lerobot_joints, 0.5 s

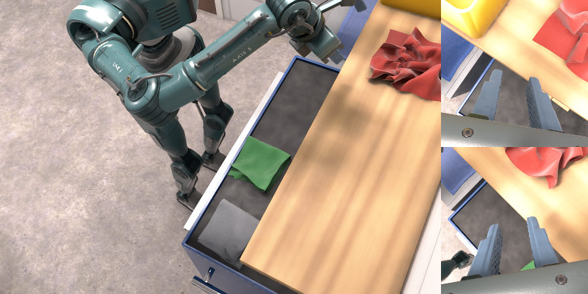R joints 105 28 -74 75 101 -84 -5, 565 -71 736, 28 43 -85, 84 -55 0, 30. L joints 118 18 -92 78 86 -98 79, 563 95 735, 46 18 -87, 38 -93 0, 30. Torso joints 499. Base. Camera 736 -675 1417, -34 39 -86, 86 49 -12
{"right_j1.pos": 105.5, "right_j2.pos": 28.2, "right_j3.pos": -74.3, "right_j4.pos": 75.4, "right_j5.pos": 101.4, "right_j6.pos": -84.3, "right_j7.pos": -5.5, "right_grip.pos": 27, "left_j1.pos": 118.3, "left_j2.pos": 18.0, "left_j3.pos": -91.7, "left_j4.pos": 77.7, "left_j5.pos": 85.5, "left_j6.pos": -97.8, "left_j7.pos": 78.8, "left_grip.pos": 27, "t1.pos": 498.5, "forward.pos": 0.0, "left.pos": 0.0, "turn_left.pos": 0.0}

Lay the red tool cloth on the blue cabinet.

{"right_j1.pos": 104.2, "right_j2.pos": 21.2, "right_j3.pos": -73.3, "right_j4.pos": 57.7, "right_j5.pos": 102.1, "right_j6.pos": -85.2, "right_j7.pos": -20.8, "right_grip.pos": 27, "left_j1.pos": 115.7, "left_j2.pos": 12.0, "left_j3.pos": -94.1, "left_j4.pos": 64.8, "left_j5.pos": 80.9, "left_j6.pos": -94.2, "left_j7.pos": 74.5, "left_grip.pos": 27, "t1.pos": 498.7, "forward.pos": 0.0, "left.pos": 0.1, "turn_left.pos": 0.0}
